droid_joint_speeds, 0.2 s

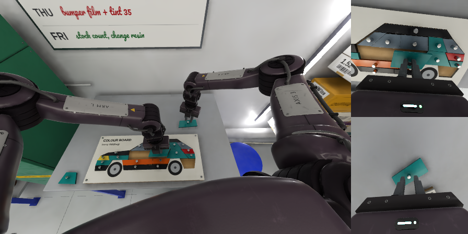R joints 94 36 -120 83 -63 6 -2, 531 -228 38, 0 0 -100, -65 -76 0, 24. L joints 99 7 -119 105 -60 2 -9, 375 -7 57, 0 0 -100, -25 -97 0, 11. Torso joints 804. Base. Camera 129 -23 645, 58 -17 -79, -28 -96 0

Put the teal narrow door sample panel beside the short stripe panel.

[-0.01, -0.02, 0.00, -0.02, 0.00, 0.01, 0.00, 0.79, 0.00, 0.01, -0.01, 0.00, 0.01, -0.01, -0.02, 1.00, 0.000, 0.000, 0.000, 0.00]
